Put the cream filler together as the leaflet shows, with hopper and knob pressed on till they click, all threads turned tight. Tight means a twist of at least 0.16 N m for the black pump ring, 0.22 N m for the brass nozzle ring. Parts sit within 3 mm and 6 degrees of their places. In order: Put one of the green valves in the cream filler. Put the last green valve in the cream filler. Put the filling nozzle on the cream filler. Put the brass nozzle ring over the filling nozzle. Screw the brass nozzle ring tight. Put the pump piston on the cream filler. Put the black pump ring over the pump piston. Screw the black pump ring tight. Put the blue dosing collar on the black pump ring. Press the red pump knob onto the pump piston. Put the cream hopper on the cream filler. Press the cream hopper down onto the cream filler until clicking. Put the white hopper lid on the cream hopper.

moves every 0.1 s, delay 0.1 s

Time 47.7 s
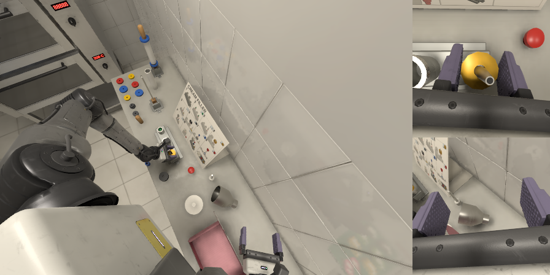C569 R544656228516535592599500483094e471638136 L454729315564574521532500405045e396620322 E545569

L500501499500501501500
L500500500500498501500
L499500502500488502500
L499500502499475502500
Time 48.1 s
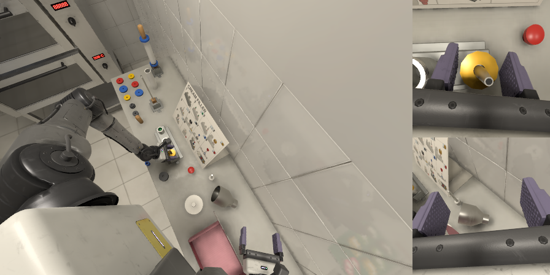C569 R544656228516535592599500483094e471638136 L453729315563575520531500405055e396620322 E545569

L498500502499459501500
L497501503499447501500e507520487
L496501502499442501500
L495500502500440500500
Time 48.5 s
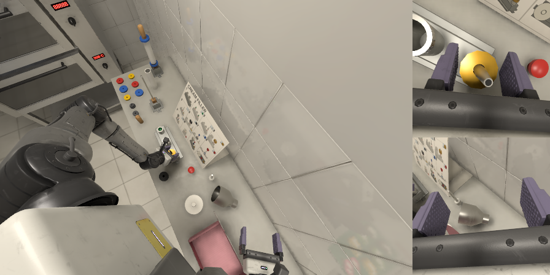C569 R544656228516535592599500483094e471638136 L452729317537576553582499443055e397625318 E545569

L493500501501439500500
L494500499500440500500
L495500499500440500500e520523484
L495500498500439501500
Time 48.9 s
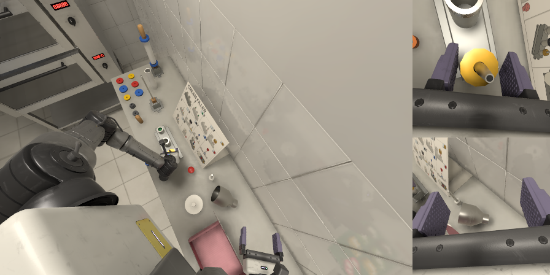C569 R544656228516535592599500483094e471638136 L450729317484577562597499526055e402636310 E545569

L496500498500440501500
L496500496500442500488
L497500496501452500500
L498500497500467501500
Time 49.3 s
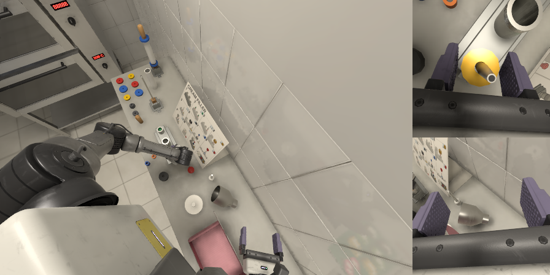C569 R544656228516535592599500483094e471638136 L448730316445577533552500585055e409643304 E545569

L500500500500494500500
L500500501500519500494
L501500503500540500500
L502500504500554500500
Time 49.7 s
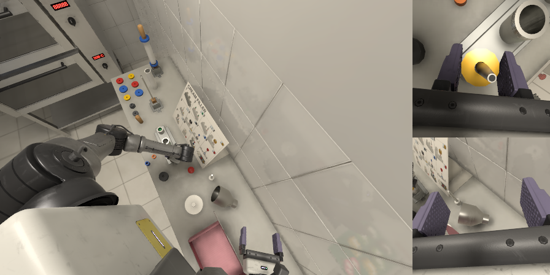C569 R544656228516535592599500483094e471638136 L448729315440576525538500592046e411644303 E545569

L503500504500560500500
L504500503500561500500
L505500502500561500500
L505500501500561500500e484475520
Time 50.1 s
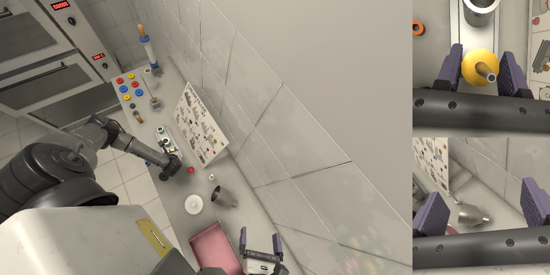C569 R544656228516535592599500483094e471638136 L450730317483576563597500526046e404638308 E545569

L505500500500561500500e486473522
L505500499500561500500
L505500497500561500500
L504500496500559500500
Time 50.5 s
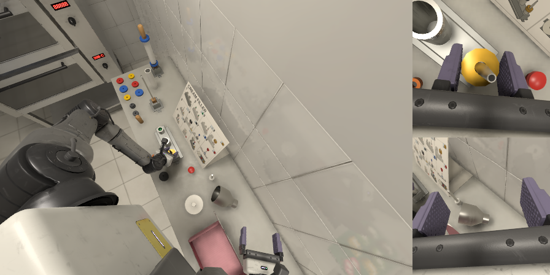C569 R544656228516535592599500483094e471638136 L452730316538576553582499443046e398628316 E545569

L502500496500549501500
L501500497500536501500
L500500498501521501500
hold
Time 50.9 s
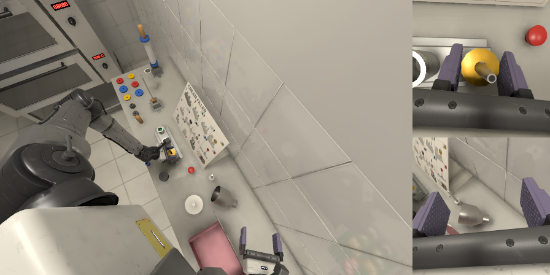C569 R544656228516535592599500483094e471638136 L453730315562576521533499406046e395620321 E545569

hold
hold
L500500499501501501510
L500499499501501501509
L500499499500500500500
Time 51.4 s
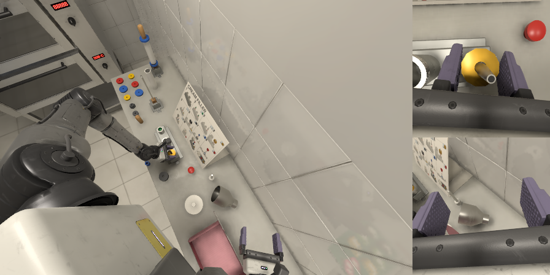C569 R544656228516535592599500483094e471638136 L453730315562576519530500404046e395619322 E545569

hold
hold
hold
L500501501501494500500e503502500
L499501502501482500500
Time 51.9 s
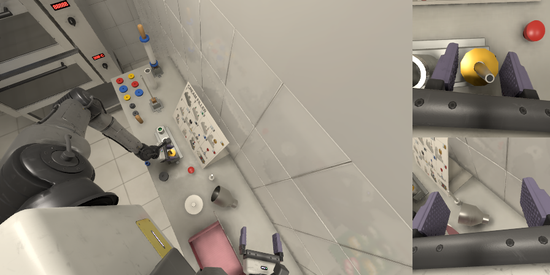C569 R544656228516535592599500483094e471638136 L453729315562576519530499405055e395619322 E545569

L500500502500467500500
L498500503499452500500
L497500503500443500500e508523485
L496500503500440501500
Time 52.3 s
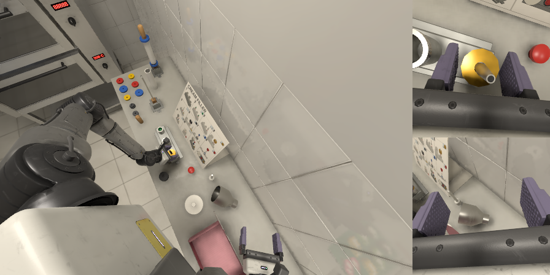C569 R544656228516535592599500483094e471638136 L452729316548576544568499427055e396624319 E545569

L495500502500440501500
L494500501500440500500
L495500500501440500500
L496500499501439500500
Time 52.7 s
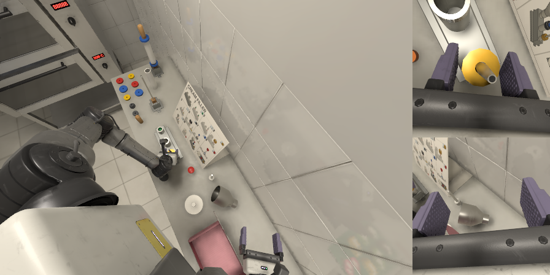C569 R544656228516535592599500483094e471638136 L450729317497577564600500504055e401634311 E545569

L497500498500440500500e521519485
L496500497500440500500
L498499497500447501488
L498500496500458501500
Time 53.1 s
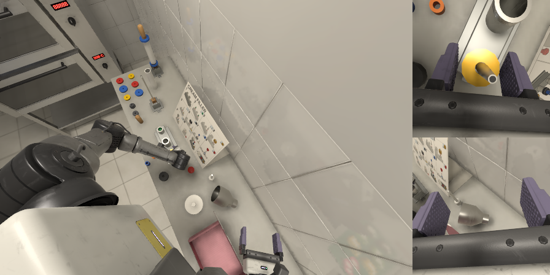C569 R544656228516535592599500483094e471638136 L448730316449577539561500580055e409643305 E545569

L499500498500480500500
L500500501500506500500
L501500503500531500500
L502500504500548500500
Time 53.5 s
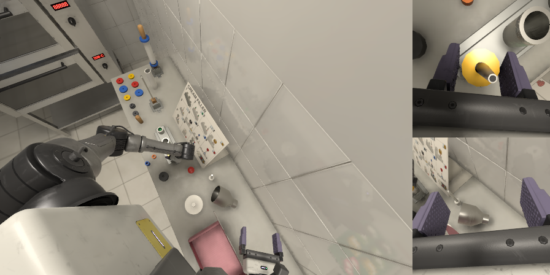C569 R544656228516535592599500483094e471638136 L448730315439576521533500594048e411645302 E545569

L503500504500557500494
L504500503500560500500
L505500502500560500500
L505500501500560500500
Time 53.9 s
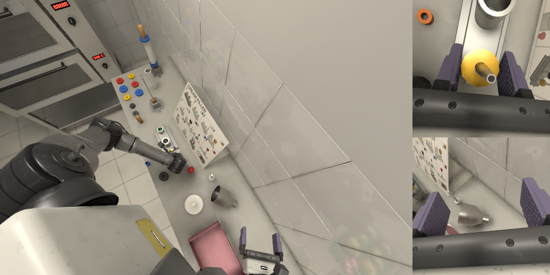C569 R544656228516535592599500483094e471638136 L449730317470576558589500545046e405639308 E545569

L505500500500561500500e484474521
L505500498500561500500e486473522
L505500497499560500500e488473520
L504500496499560500500e491474518
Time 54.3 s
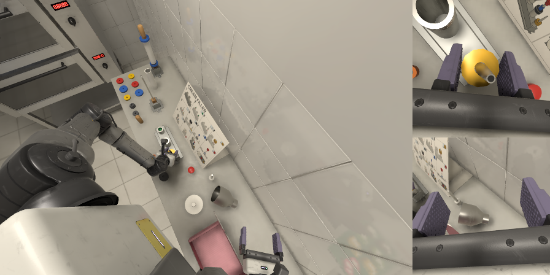C569 R544656228516535592599500483094e471638136 L451730317526576560592500461046e399629315 E545569

L503500496500554500500
L501500496500542501500
L500500497500527501510
L499500498500513501509
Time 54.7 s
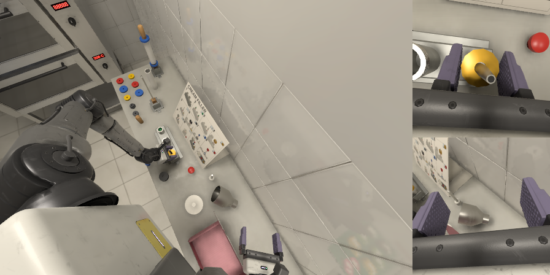C569 R544656228516535592599500483094e471638136 L453730315560576526540500408046e396621321 E545569

L499500499
hold
hold
hold
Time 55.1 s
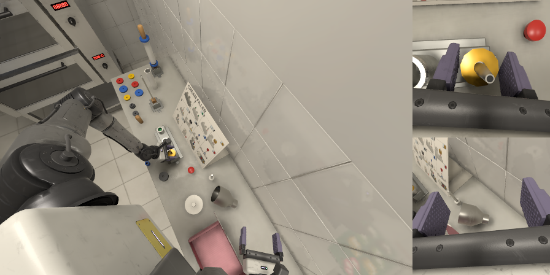C569 R544656228516535592599500483094e471638136 L453730315562576519529500404053e396620322 E545569

L500500501500493500500
L500500502500482500500
L500500502500467500500
L499500503500452500500e505518488
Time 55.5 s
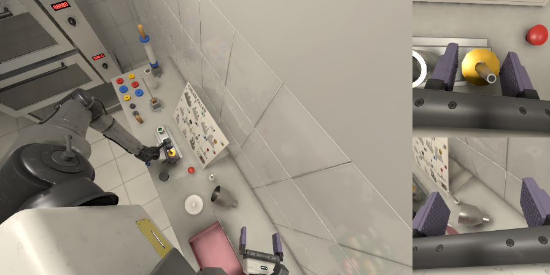C569 R544656228516535592599500483094e471638136 L452730315559576526540500409055e395620321 E545569

L497501503500443500500
L496500503500441500500
L494500501500440500500
L494500500500440500500e518526482
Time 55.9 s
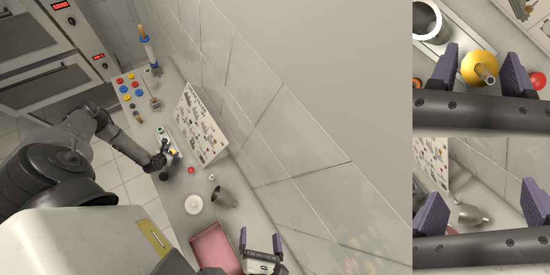C569 R544656228516535592599500483094e471638136 L452730317531576557588500452055e398629315 E545569

L495500499500440501500
L496500499500439501500
L496500498501439500500
L497500497501440500500
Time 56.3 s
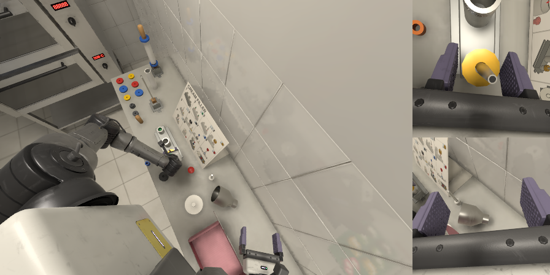C569 R544656228516535592599500483094e471638136 L449730317477577560593500536055e405639308 E545569

L497500497500447501487
L499500497500459500500
L499499498500480500500
L500500500500506500500
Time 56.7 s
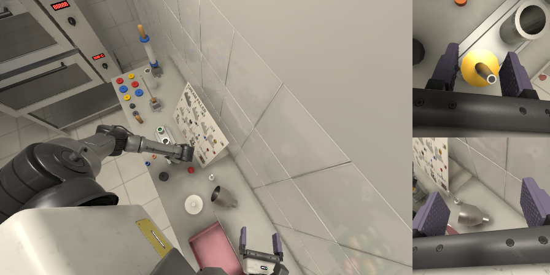C569 R544656228516535592599500483094e471638136 L448730315440576524538500593055e411645302 E545569

L500500503500531500500
L501500504500548500500
L503500504500557500494
L504500504500561500500e484481519
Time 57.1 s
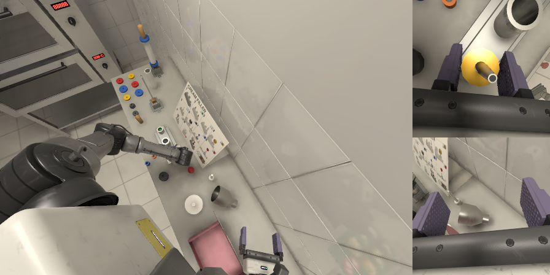C569 R544656228516535592599500483094e471638136 L448730316449576540561500579046e409643304 E545569

L504500503500561500500
L505500502500561500500
L505500501500561500500
L505500499501561500500
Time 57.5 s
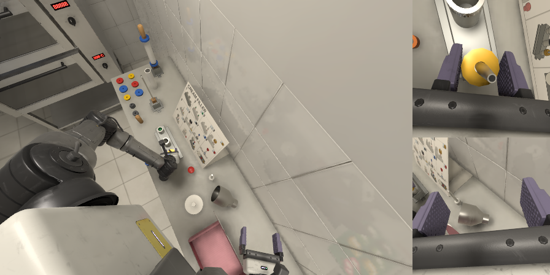C569 R544656228516535592599500483094e471638136 L450730317498576564600500504046e402634311 E545569

L505500498501561500500
L505500497500561500500e493474520
L503500496500555501500e497477518
L502500497500543501500e499484513
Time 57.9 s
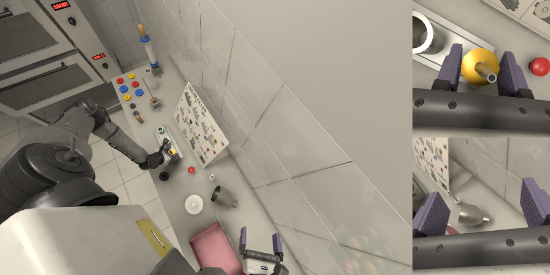C569 R544656228516535592599500483094e471638136 L452730316549576544567500426046e396624319 E545569

L501500497500528501500
L500500498500513501500
hold
hold
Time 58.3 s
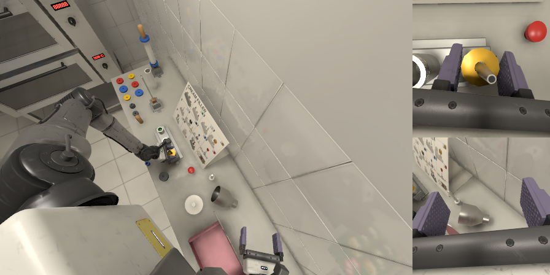C569 R544656228516535592599500483094e471638136 L453730315562576519531500405046e396620322 E545569

L500500499500501500510
L500500499500501500509
hold
hold
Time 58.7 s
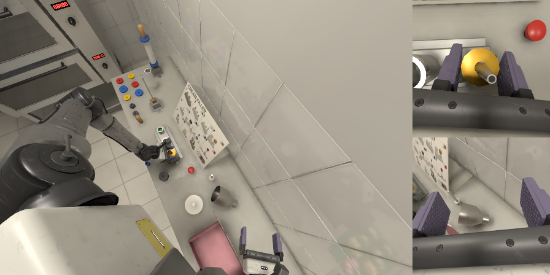C569 R544656228516535592599500483094e471638136 L452730315562576519530500404046e396619322 E545569

L500499500
hold
L499500501501498500500
L500501501500488500500
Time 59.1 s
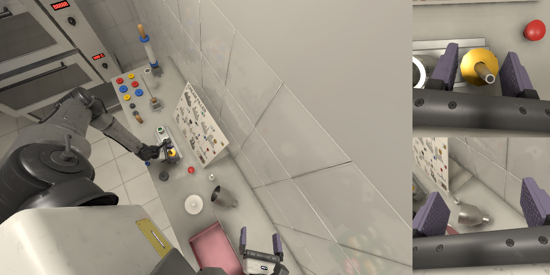C569 R544656228516535592599500483094e471638136 L452730315562576519529500404055e396619322 E545569

L500500501500475500500
L499500503500459500500
L497500503500447500500
L496501502500441500500e511525484
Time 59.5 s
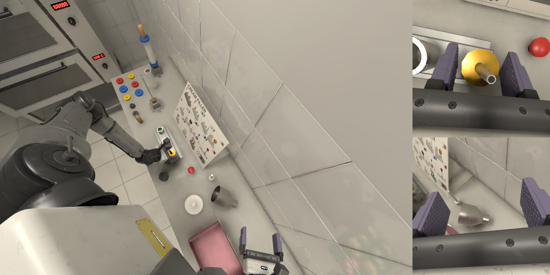C569 R544656228516535592599500483094e471638136 L452730316552576539560500420055e396623319 E545569

L495500502500440500500
L495500501500440501500
L495500500500440501500
L496500499500440500500
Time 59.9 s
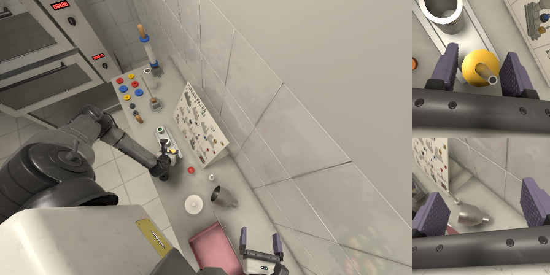C569 R544656228516535592599500483094e471638136 L450730317504576564600500493055e400633312 E545569

L496500499501439500500
L496500498501440500500
L497500496500442500487e518514488
L498499496500453500500
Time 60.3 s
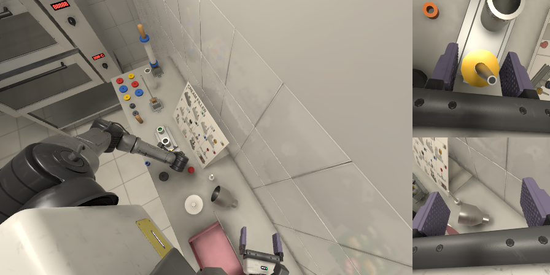C569 R544656228516535592599500483094e471638136 L448730316453576545569500573055e408642305 E545569

L500499498500468501500
L499501499500494501500
L500501501500519500500
L501500503500540499500
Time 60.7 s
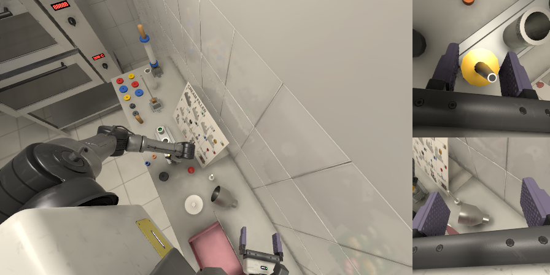C569 R544656228516535592599500483094e471638136 L448730315438576519529500596049e412645302 E545569

L502500504500553500500
L503500504500560500500
L504500503500561500495
L505500502500561500500
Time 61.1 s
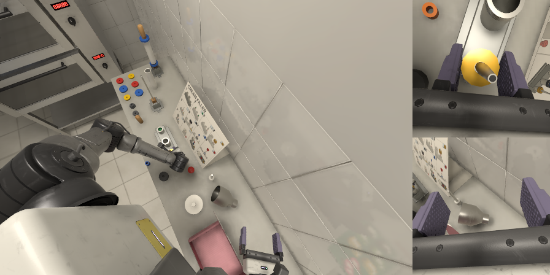C569 R544656228516535592599500483094e471638136 L449730316464576554583500555046e406640307 E545569

L505500501500561500500
L505500500500561500500
L505499499500561500500e488473521
L505499497500561500500e491473521
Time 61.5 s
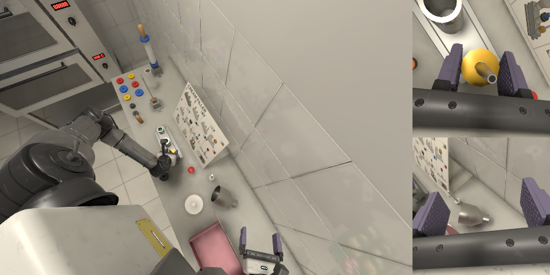C569 R544656228516535592599500483094e471638136 L451730317519576562596500472046e399631314 E545569

L504499496500559500500e494476518
L502499496500549500500
L501499497500536501510
L500499498500520501509
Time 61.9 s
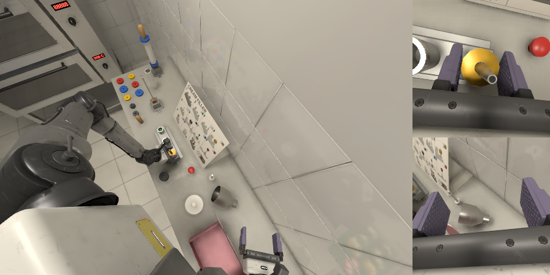C569 R544656228516535592599500483094e471638136 L452730315558576529546499411046e396621321 E545569

hold
L500499499501501500500
hold
hold
